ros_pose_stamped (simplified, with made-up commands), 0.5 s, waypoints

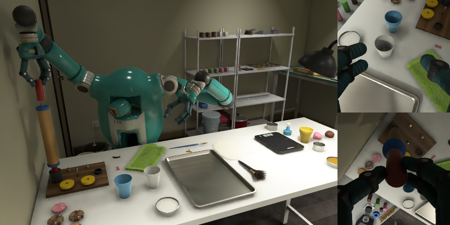R 484 -264 455, 0 -1 -100, -88 48 -1, 17, tips 0 -16 145, 12 16 146, -12 19 147. L 402 250 266, 51 -60 -61, -76 -64 -1, 65, tips 0 42 145, 12 -40 146, -12 -40 146. Base. Camera 1442 242 652, -94 -1 -33, 0 100 -3
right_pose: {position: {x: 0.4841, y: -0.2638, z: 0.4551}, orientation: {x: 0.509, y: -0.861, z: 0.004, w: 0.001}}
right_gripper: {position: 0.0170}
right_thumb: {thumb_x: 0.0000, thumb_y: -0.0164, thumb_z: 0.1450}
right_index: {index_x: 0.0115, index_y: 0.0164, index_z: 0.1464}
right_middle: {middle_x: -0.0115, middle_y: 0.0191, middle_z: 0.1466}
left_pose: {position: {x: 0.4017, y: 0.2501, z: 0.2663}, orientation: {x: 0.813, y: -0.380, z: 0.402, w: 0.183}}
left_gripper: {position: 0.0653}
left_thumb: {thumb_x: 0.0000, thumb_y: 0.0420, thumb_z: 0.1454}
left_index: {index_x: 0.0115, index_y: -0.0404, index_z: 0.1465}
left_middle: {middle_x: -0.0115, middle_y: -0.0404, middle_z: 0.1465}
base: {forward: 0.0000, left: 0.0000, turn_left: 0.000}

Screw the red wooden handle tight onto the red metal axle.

right_pose: {position: {x: 0.4842, y: -0.2641, z: 0.4413}, orientation: {x: 0.509, y: -0.861, z: 0.004, w: 0.001}}
right_gripper: {position: 0.0023}
right_thumb: {thumb_x: 0.0000, thumb_y: -0.0009, thumb_z: 0.1383}
right_index: {index_x: 0.0115, index_y: 0.0047, index_z: 0.1425}
right_middle: {middle_x: -0.0115, middle_y: 0.0056, middle_z: 0.1421}
left_pose: {position: {x: 0.4013, y: 0.2497, z: 0.2662}, orientation: {x: 0.813, y: -0.380, z: 0.402, w: 0.183}}
left_gripper: {position: 0.0657}
left_thumb: {thumb_x: 0.0000, thumb_y: 0.0423, thumb_z: 0.1454}
left_index: {index_x: 0.0115, index_y: -0.0408, index_z: 0.1465}
left_middle: {middle_x: -0.0115, middle_y: -0.0408, middle_z: 0.1465}
base: {forward: -0.0002, left: 0.0001, turn_left: 0.000}
